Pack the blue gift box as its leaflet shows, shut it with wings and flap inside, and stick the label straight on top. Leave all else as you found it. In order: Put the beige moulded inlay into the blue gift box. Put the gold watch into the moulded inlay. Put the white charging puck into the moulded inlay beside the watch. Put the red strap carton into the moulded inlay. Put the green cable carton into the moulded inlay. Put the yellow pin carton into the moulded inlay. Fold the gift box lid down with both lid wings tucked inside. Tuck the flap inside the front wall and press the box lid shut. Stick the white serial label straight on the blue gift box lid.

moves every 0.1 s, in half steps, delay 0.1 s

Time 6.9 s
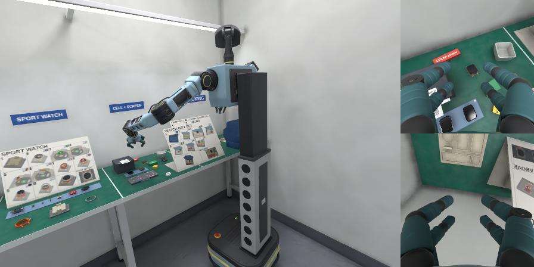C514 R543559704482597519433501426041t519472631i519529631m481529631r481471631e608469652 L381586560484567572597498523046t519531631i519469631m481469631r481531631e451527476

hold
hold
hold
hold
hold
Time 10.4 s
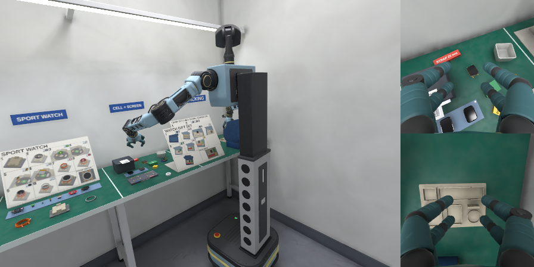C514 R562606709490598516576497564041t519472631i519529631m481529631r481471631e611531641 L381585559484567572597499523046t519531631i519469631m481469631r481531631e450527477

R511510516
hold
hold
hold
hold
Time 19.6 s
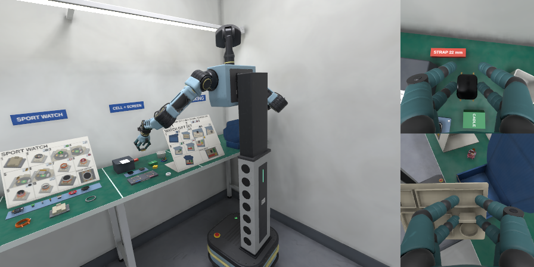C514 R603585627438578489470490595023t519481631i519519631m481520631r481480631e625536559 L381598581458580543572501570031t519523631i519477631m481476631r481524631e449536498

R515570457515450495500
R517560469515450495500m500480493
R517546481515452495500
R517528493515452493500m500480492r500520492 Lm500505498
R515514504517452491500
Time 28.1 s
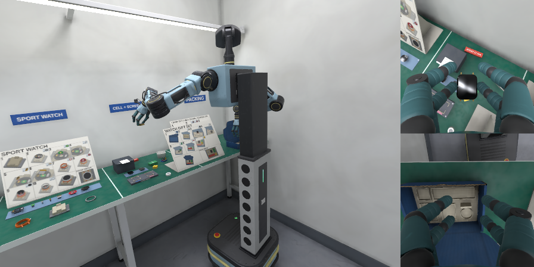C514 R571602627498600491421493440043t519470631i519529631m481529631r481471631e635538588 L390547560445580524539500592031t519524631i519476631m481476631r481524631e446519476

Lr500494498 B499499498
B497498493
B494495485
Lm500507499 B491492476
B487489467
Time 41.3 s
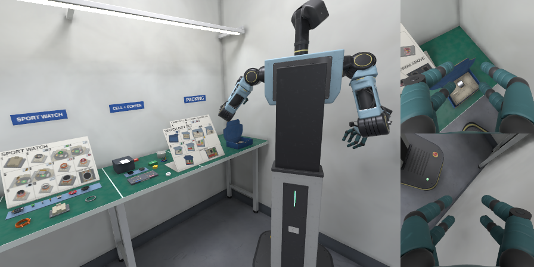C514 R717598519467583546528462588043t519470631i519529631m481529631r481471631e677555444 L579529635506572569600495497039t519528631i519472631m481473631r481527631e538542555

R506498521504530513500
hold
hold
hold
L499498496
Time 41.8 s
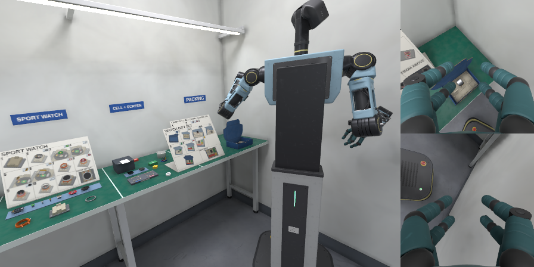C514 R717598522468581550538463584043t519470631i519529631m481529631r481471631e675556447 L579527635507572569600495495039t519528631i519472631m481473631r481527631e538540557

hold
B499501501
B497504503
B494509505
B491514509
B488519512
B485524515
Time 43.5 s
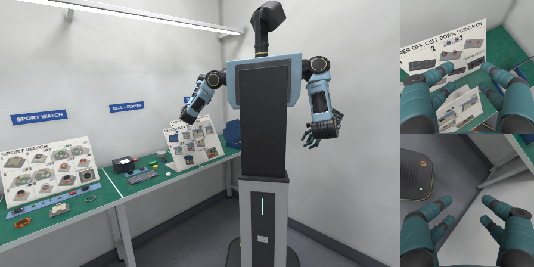C514 R651598531459581542520463591043t519470631i519529631m481529631r481471631e622556449 L492527613492572569599495516039t519528631i519472631m481473631r481527631e465541526

B460560538
B459562539
B457563540
B457564541
B457564541
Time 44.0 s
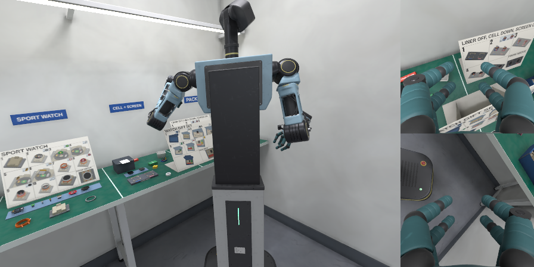C514 R606598530453581536507463593043t519470631i519529631m481529631r481471631e588556444 L436527588483572567595495530039t519528631i519472631m481473631r481527631e421541497

B457564541
B457563541
B458563540
B459562539
B459560538
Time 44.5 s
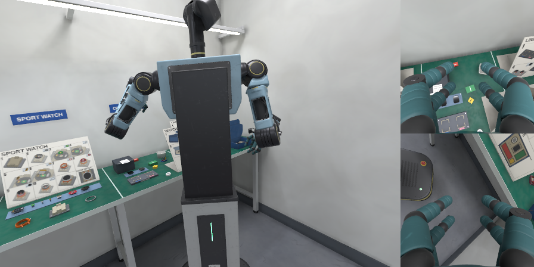C514 R554598520448581528492463592043t519470631i519529631m481529631r481471631e555556434 L378527550472572563589495545039t519528631i519472631m481473631r481527631e382541462

B461558538
B462556536
B464553534
B466550532
B469547530
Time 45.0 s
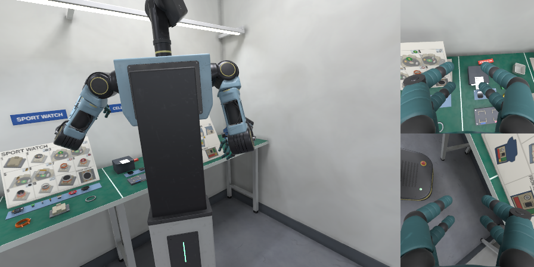C514 R516598506445581521480463590043t519470631i519529631m481529631r481471631e527556421 L337527514464572559583495556039t519528631i519472631m481473631r481527631e352541427

R504500499 B472544528
B474540526
B476536523
B479532520
B482528517
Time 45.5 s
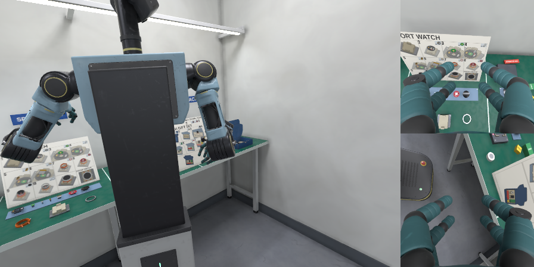C514 R490598494443581516472463588043t519470631i519529631m481529631r481471631e509556410 L311527485459572556577495564039t519528631i519472631m481473631r481527631e334541400

B485523514
B489518511
B492513509
B495508506
hold
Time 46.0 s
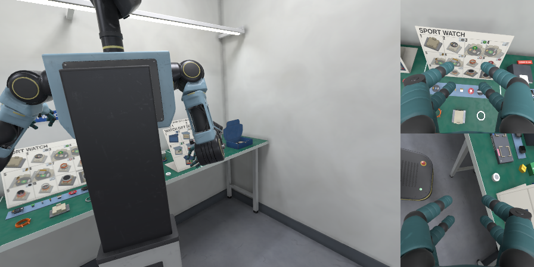C514 R479598488443581514468463587043t519470631i519529631m481529631r481471631e501556405 L300527472457572554575495566039t519528631i519472631m481473631r481527631e327541388

hold
hold
Re522494498
Re560482496
Re597468498
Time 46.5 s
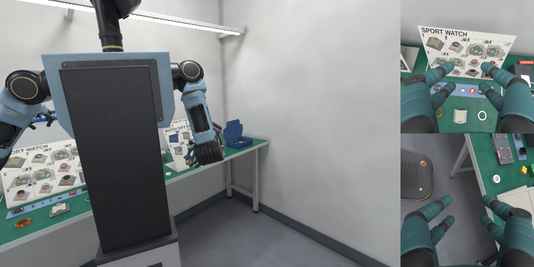C514 R479598489443581514468463587043t519470631i519529631m481529631r481471631e504555405 L301527473457572554574495567039t519528631i519472631m481473631r481527631e327541388

Re618454504
Re624444512
Re621436522
Re617428531
Re611422542
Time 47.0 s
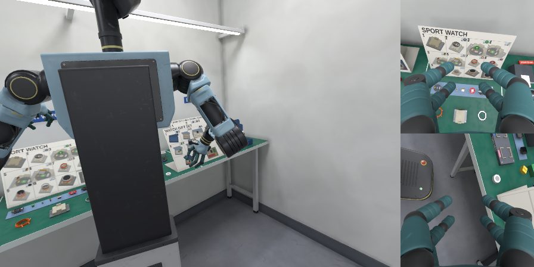C514 R479598489443581514468463587043t519470631i519529631m481529631r481471631e528545407 L301527472457572554575495567039t519528631i519472631m481473631r481527631e327541388

R494500503499506504500e587432544 L510512498502504502500
R478504514496518511500e544466535 L531548503507514505500
R462510525493532517500e508498525 L554582505512524508500
R449512533492540522500e480524512 L570606504514532510500
R445512536492544522500 L576614503514534510500
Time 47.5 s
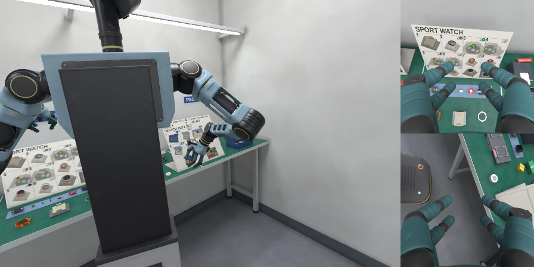C514 R474600492440577519483464592043t519470631i519529631m481529631r481471631e537538414 L307538474460568561581495558039t519528631i519472631m481473631r481527631e335546379

R444512538492544522500 L578618505514536510500
R444512540492546522500 L576618507514536510500e582508409
R442514540492546522500 L576618507512536508500e568498420
R442514538490546522500 L576618507509534507500e548490435
R442514538490546522500 L576620507505534505500
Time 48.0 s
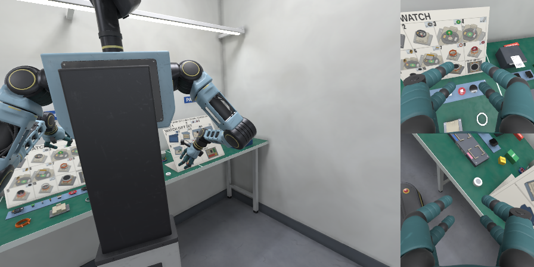C514 R463602501437570533517471594043t519470631i519529631m481529631r481471631e526547413 L323561476473560575593497536039t519528631i519472631m481473631r481527631e350549362

R442514538490546522500 L577620509501536504500
R442512540492546522500 L577620509496536503500
R440512539492546522500 L577618509494536503500
R442512540492546522500 L575618510494536503500
R440512539490546522500 L566604509496532503500
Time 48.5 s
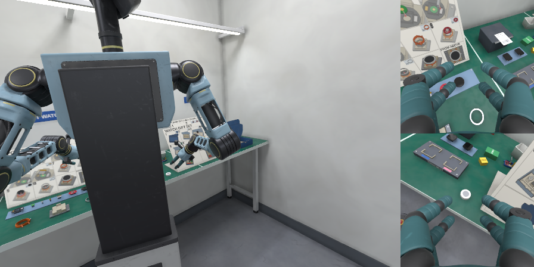C514 R452605508439564547546481587043t519470631i519529631m481529631r481471631e510555412 L337583478488560579599499515039t519528631i519472631m481473631r481527631e352548359

R442514538490546522500 L545570504498522500500
R440514539490546522500 L522536500
R442514538492546522500 L508512499
R447512533491542520500
R465506522
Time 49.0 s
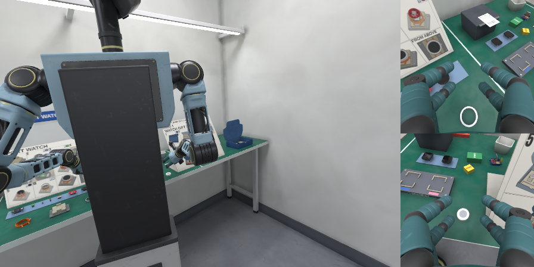C514 R441608517446558561573496568043t519470631i519529631m481529631r481471631e489559412 L345594478497561579600500504039t519528631i519472631m481473631r481527631e350548360

hold
hold
hold
hold
hold
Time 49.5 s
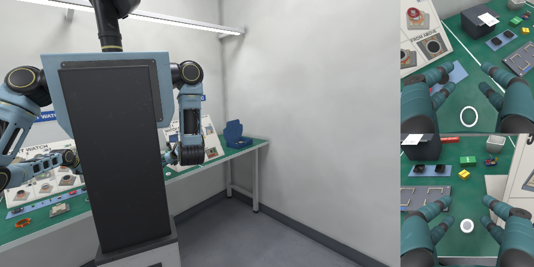C514 R438608519450557565579500562043t519470631i519529631m481529631r481471631e485559412 L345594479497561579600500503039t519528631i519472631m481473631r481527631e350548360

hold
R498532500500502500500
R494560501
R494568501
R498554500
R502542498
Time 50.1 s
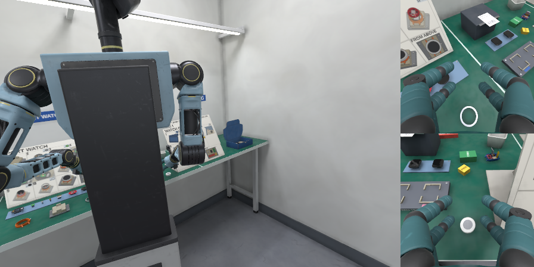C514 R437618520450557565579500561043t519470631i519529631m481529631r481471631e486560415 L345594479497561579600500503039t519528631i519472631m481473631r481527631e350548360

R502532498
R502522498
hold
hold
hold
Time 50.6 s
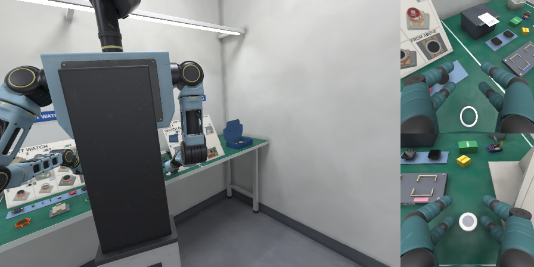C514 R437622520450557565579500561043t519470631i519529631m481529631r481471631e487560418 L345594479497561579600500503039t519528631i519472631m481473631r481527631e350548360

hold
Rt500505500i500495500m500496500r500505500
hold
Rt500505500i500494500m500496500r500505500
Rt500505500i500495500m500496500r500505500
Rt500501500i500499500m500499501r500501500
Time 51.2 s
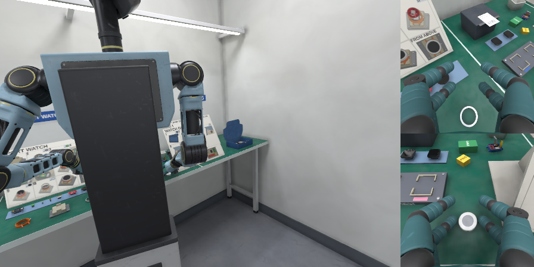C514 R437622520450557565579500561030t519477631i519523631m481525631r481477631e487560418 L345594479497561579600500503039t519528631i519472631m481473631r481527631e350548360

Rt500506499i500491498m500492499r500509498
Rt500501500i500499500m500497500r500501500
Rt500506499i500492498m500493498r500508498
Rt500499500i500502500m500499500r500499500 L487488496492506503500
L462466492481512505500e420462509
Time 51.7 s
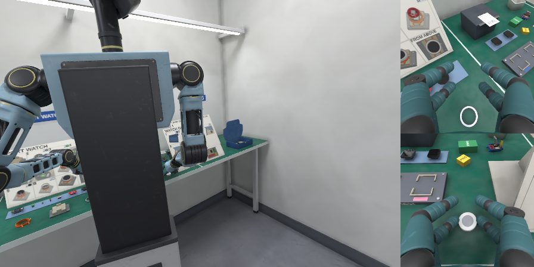C514 R437622520450557565579500561021t519481631i519518630m481522631r481479631e487560418 L344594478498562578600500503039t519528631i519472631m481473631r481527631e350547360

R500488498i500504501r500499501 L439446488471520509500
R500468498 L426434484465524510500
R508438499m500498500 L422430483462526513500
R520410499498498502500r500501500 L422426483460528513500
R548408498497498505500m500499500 L437436486465522510500
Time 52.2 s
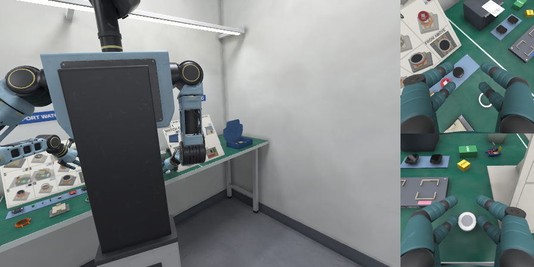C514 R438612520450558564579501561027t519478631i519521631m481522631r481477632e486559414 L329581475504580560599507485039t519528631i519472631m481473631r481527631e326533365

R587430497495498505500 L462456490479514506500
R615454497495498507500r500502499 L485478496
R632468498497496507500m500499500
R637474497497496507500e597484496
R639476497497496507500e591480497
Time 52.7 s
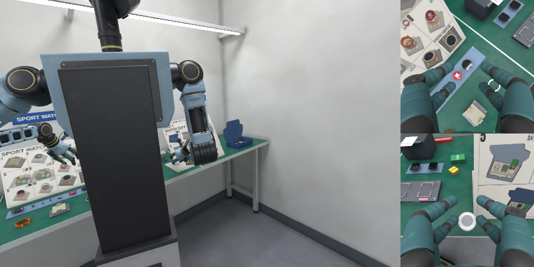C514 R458604519447558562578505562027t519478631i519522631m481522631r481478631e500558411 L325578475505584555598508480039t519528631i519472631m481473631r481527631e320526368

R637476497495496507500
R637476497
R637476497495498505500r500502499
R637476497497498505500m500498499 L502498498
R615480497497498505500
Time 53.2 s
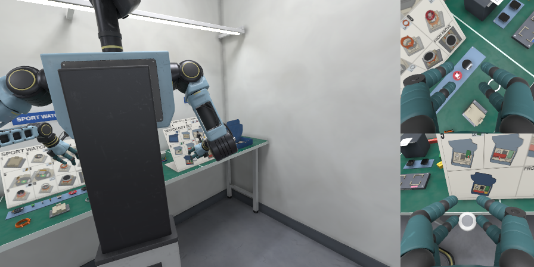C514 R486599518443558559576511564027t519478631i519522631m481522631r481478631e516553410 L325578475505584555598508480039t519528631i519472631m481473631r481527631e320526368

R573486498r500502500
hold
hold
hold
hold
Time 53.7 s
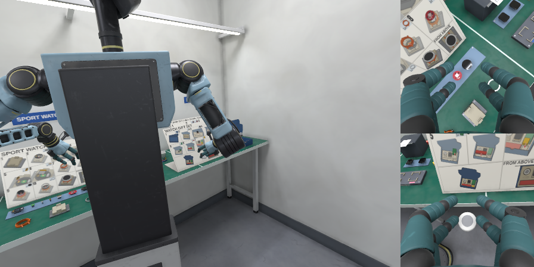C514 R495597517442557558576512564027t519478631i519522631m481522631r481478631e520551411 L325578475505584555598508480039t519528631i519472631m481473631r481527631e320526368

Rm500498500
hold
L501498496
Rm500497499
hold
R502500498
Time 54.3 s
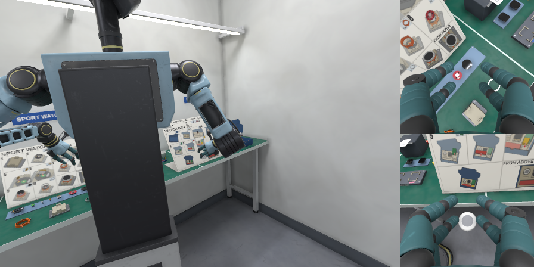C514 R495597517442557558576512564027t519478631i519522631m481522631r481478631e520551411 L325578474505584555598508480039t519528631i519472631m481473631r481527631e320526368

hold
hold
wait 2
B501499500
Rm500498500 B502498500
B503497499
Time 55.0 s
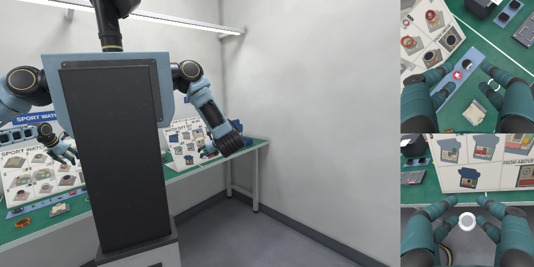C514 R495597518442557558576512564027t519478631i519522631m481522631r481478631e520551411 L325578475505584555598508480039t519528631i519472631m481473631r481527631e321526368

B505496499
B506495499
Rr500503499 L502500500 B507494499
B507494498
B507493498
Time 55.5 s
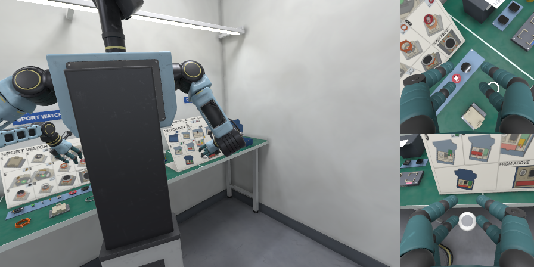C514 R497598521442557558576512564027t519478631i519522631m481522631r481478631e522551415 L327578478505584555598508480039t519528631i519472631m481473631r481527631e322526373

B507493498
Rm500497499 B508493498
B508493498
B508493498
B507494498
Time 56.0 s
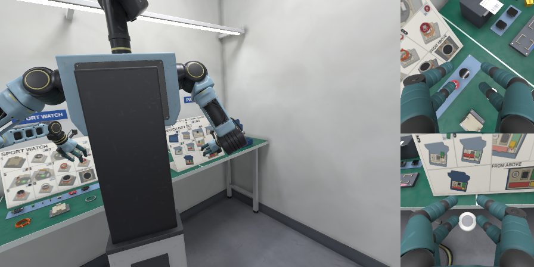C514 R501598526443557559577512563027t519478631i519522631m481522631r481478631e524551419 L331578485505584555597508479039t519528631i519472631m481473631r481527631e324526378

B506494498
Rr500502500 B505495499
B504496499
B503497499
hold
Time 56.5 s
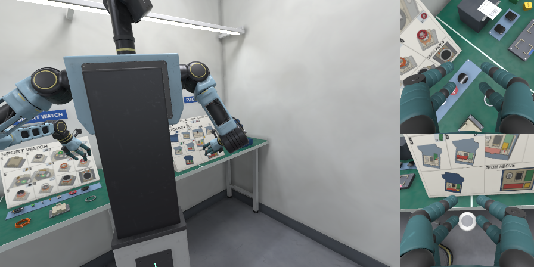C514 R503598528443557559577512563027t519478631i519522631m481522631r481478631e526551421 L333578488506584555597508478039t519528631i519472631m481473631r481527631e326526382

B502499500
Rr500503499 B505496499
B511490498
B517484496
B525477494
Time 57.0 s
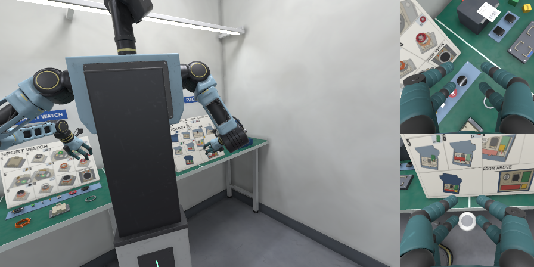C514 R506597532444557560577511562027t519478631i519522631m481522631r481478631e529551426 L335578493506583555597507478039t519528631i519472631m481473631r481527631e328526388

R505504507 B531471492
B537466491
B542461490
B547457489
B549454488
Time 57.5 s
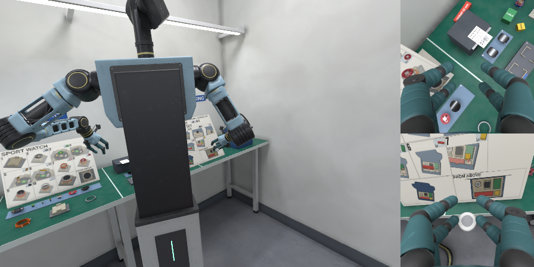C514 R523597555446557561579512560027t519478631i519522631m481522631r481478631e542551447 L351578521508583555596507475039t519528631i519472631m481473631r481527631e340526416

B551453487
B552451487
B552451487
B551452487
B549455488
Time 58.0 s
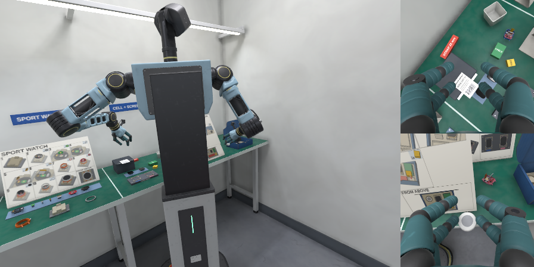C514 R548598584448557564582512556027t519478631i519522631m481522631r481478631e561551475 L374578559510584554595508470039t519528631i519472631m481473631r481527631e358526453

Rr500503499 B546457489
B542461490
B537466491
B532471492
B525477493
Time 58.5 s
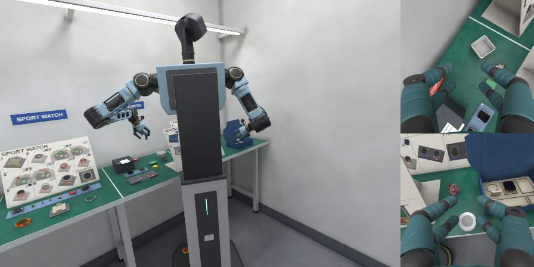C514 R568598606451557565584512553027t519478631i519522631m481522631r481478631e577551496 L394578587512584553594508467039t519528631i519472631m481473631r481527631e373526481

B518483495
B511490498
hold
hold
Rr500503500
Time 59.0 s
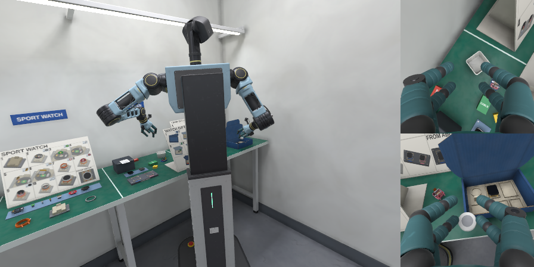C514 R573598611451557566584512552027t519478631i519522631m481522631r481478631e581551501 L398578593513584553594508466039t519528631i519472631m481473631r481527631e377526488

hold
hold
hold
Rr500503499
hold
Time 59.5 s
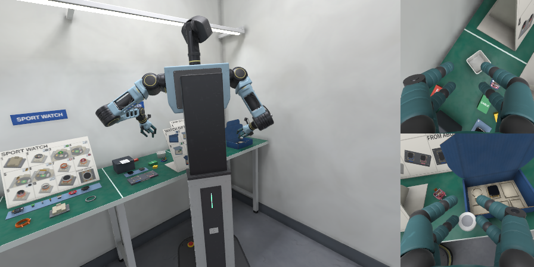C514 R572598611451557566585512552027t519478631i519522631m481522631r481478631e581551502 L398578593513584553594508466039t519528631i519472631m481473631r481527631e377526489

hold
hold
hold
R493510540495496507500
R483522582488492514500
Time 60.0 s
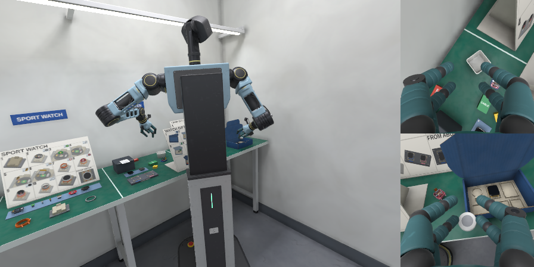C514 R572598611451557566584512552027t519478631i519522631m481522631r481478631e581551503 L398578593513584553594508466039t519528631i519472631m481473631r481527631e377526489

R475532618485488519500
R473536630481488521500
R464544626481488519500
R458546611483490519500
R464534573488492512500
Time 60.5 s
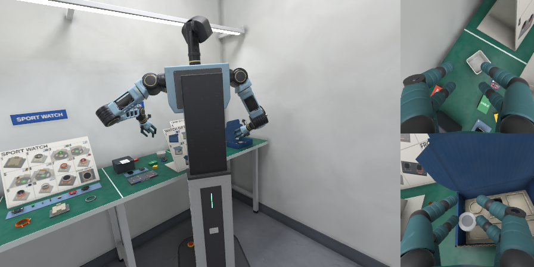C514 R566606636437556554576531557027t519478631i519522631m481522631r481478631e580552536 L398578593513584553594508466039t519528631i519472631m481473631r481527631e377526489

R476518537
hold
R498500500498500500500
hold
hold
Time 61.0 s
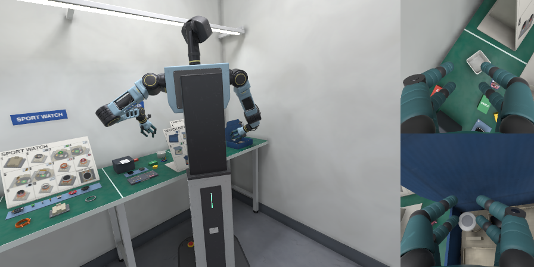C514 R563609640434555551574535557027t519478631i519522631m481522631r481478631e578550544 L398578593513584553594508466039t519528631i519472631m481473631r481527631e377526488

hold
R497514505500500498500
R493528507502502498500
R493538507
R497538505r500502499
